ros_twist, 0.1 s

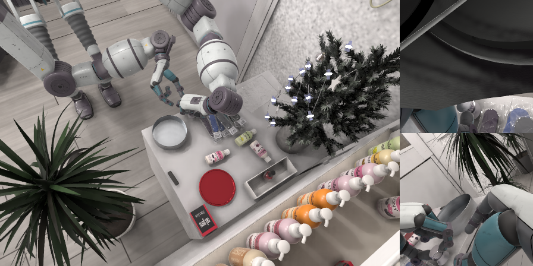R 597 286 34, 90 22 -37, 24 -97 2, 24, tips 22 27 154, 22 89 155, 9 54 93. L 688 309 17, 1 0 -100, 79 61 1, 11, tips 25 -35 133, 27 -78 135, 9 -56 79. Camera 1056 7 932, -28 29 -91, 52 85 11

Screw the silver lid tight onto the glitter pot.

right_twist: {linear: {x: 0.064, y: 0.021, z: -0.017}, angular: {x: 0.00, y: 0.00, z: 0.00}}
right_gripper: {position: 0.024}
right_thumb: {thumb_x: 0.000, thumb_y: 0.000, thumb_z: 0.000}
right_index: {index_x: 0.000, index_y: 0.000, index_z: 0.000}
right_middle: {middle_x: 0.000, middle_y: 0.000, middle_z: 0.000}
left_twist: {linear: {x: 0.000, y: 0.000, z: 0.000}, angular: {x: 0.00, y: 0.00, z: 0.00}}
left_gripper: {position: 0.000}
left_thumb: {thumb_x: 0.000, thumb_y: 0.000, thumb_z: 0.000}
left_index: {index_x: 0.000, index_y: 0.000, index_z: 0.000}
left_middle: {middle_x: 0.000, middle_y: 0.000, middle_z: 0.000}
